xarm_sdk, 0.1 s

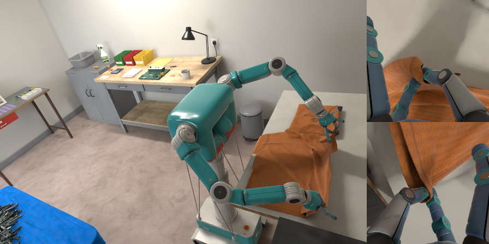R 658 -218 923, 47 48 -74, 51 53 67, 0, tips 0 -2 123, 75 0 122, 0 4 127, -75 0 122. L 662 251 975, 57 -1 -82, 77 -35 53, 0, tips 0 -5 120, 85 0 117, 0 -18 119, -75 0 122. Base. Camera 729 -1076 2000, -54 65 -54, 84 49 -23
right.set_servo_cartesian([658.3, -218.2, 922.5, 137.6, 0.3, 136.2])
right.set_gripper_position(0)
right.move_thumb(0.0, -2.1, 123.1)
right.move_index(75.1, 0.0, 121.8)
right.move_middle(0.0, 4.2, 127.1)
right.move_ring(-75.2, 0.0, 121.8)
left.set_servo_cartesian([662.2, 251.0, 975.0, 147.0, -10.9, 72.7])
left.set_gripper_position(0)
left.move_thumb(0.0, -5.5, 119.6)
left.move_index(85.5, 0.0, 117.2)
left.move_middle(0.0, -18.5, 119.3)
left.move_ring(-74.7, 0.0, 122.0)
base.move(0.0, 0.0, 0.0)

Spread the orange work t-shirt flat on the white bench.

right.set_servo_cartesian([673.7, -217.2, 917.1, 135.8, 0.6, 134.2])
right.move_thumb(0.0, 27.8, 96.3)
right.move_index(75.8, 0.0, 122.0)
right.move_middle(0.0, -44.8, 79.1)
right.move_ring(-75.6, 0.0, 121.4)
left.set_servo_cartesian([679.8, 250.9, 961.8, 143.0, -11.6, 73.5])
left.move_thumb(0.0, -27.4, 99.3)
left.move_index(85.3, 0.0, 117.7)
left.move_middle(0.0, 12.6, 98.1)
left.move_ring(-74.8, 0.0, 121.9)
base.move(0.3, 0.0, 0.0)
